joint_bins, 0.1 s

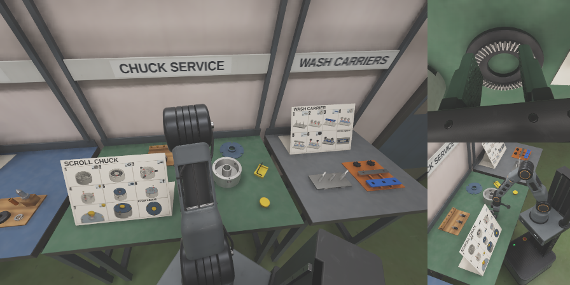R joints 47 28 127 0 25 -8, 301 -258 74, 0 0 -100, 62 78 0, 42. Torso joints 578. Base. Head -59 41. Camera -17 94 765, 39 -65 -65, -86 -51 0

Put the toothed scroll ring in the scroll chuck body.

128 130 126 128 128 128 113 128 128 128 128 128 128
